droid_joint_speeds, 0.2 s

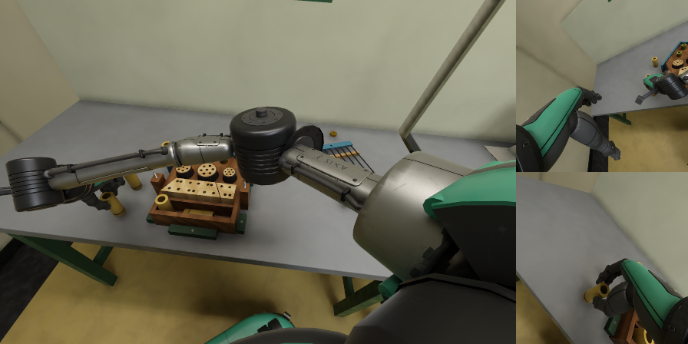R joints 82 -5 -93 72 38 -86 95, 531 134 71, 4 0 -100, 97 -24 4, 23, tips 15 29 124, 24 66 125, 6 67 125, -10 43 56, -22 42 51. L joints 108 85 -62 117 94 -91 24, 410 331 396, 0 0 -100, -99 16 0, 96, tips 15 12 123, 21 -106 124, 4 -106 125, -13 -107 122, -28 -104 102. Torso joints 271. Base. Head -28 43. Camera 114 -38 504, 58 -34 -74, -46 -88 5

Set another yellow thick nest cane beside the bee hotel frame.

[-0.02, -0.01, -0.01, -0.02, -0.02, 0.02, 0.01, 0.92, 0.000, 0.000, 0.000, 0.000, 0.000, 0.000, 0.000, 0.000, 0.000, 0.000, 0.000, 0.000, 0.000, 0.000, 0.000, 0.00, 0.00, 0.00, 0.00, 0.00, 0.00, 0.00, 0.00, 0.000, 0.000, 0.000, 0.000, 0.000, 0.000, 0.000, 0.000, 0.000, 0.000, 0.000, 0.000, 0.000, 0.000, 0.000, 0.000, 0.000, 0.000, 0.00, 0.00, 0.00]
